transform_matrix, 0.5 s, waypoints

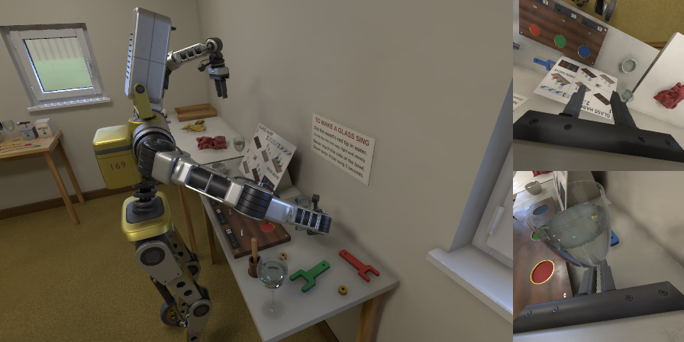R 535 -229 62, 20 79 -58, 97 -25 0, 8. L 387 273 485, 6 -3 -100, -17 98 -4, 45. Base. Camera 57 -980 746, 32 83 -46, 92 -38 -5
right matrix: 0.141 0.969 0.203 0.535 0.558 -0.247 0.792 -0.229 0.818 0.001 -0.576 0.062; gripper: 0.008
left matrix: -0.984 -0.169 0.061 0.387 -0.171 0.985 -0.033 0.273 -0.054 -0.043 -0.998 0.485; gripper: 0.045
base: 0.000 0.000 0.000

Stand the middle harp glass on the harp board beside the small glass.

right matrix: -0.034 0.998 -0.054 0.462 0.575 0.064 0.816 -0.186 0.818 -0.004 -0.576 0.092; gripper: 0.000
left matrix: -0.689 -0.672 0.271 0.406 -0.720 0.676 -0.156 0.377 -0.078 -0.303 -0.950 0.418
